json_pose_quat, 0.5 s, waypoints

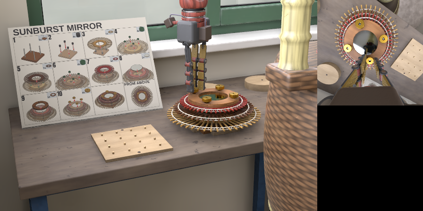R 489 185 112, 0 0 -100, -63 78 0, 23. Camera -647 569 474, 92 -23 -33, -25 -97 -3
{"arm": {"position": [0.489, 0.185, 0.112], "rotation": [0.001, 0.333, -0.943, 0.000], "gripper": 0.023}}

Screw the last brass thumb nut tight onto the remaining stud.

{"arm": {"position": [0.490, 0.185, 0.111], "rotation": [0.001, 0.740, -0.673, -0.001], "gripper": 0.039}}
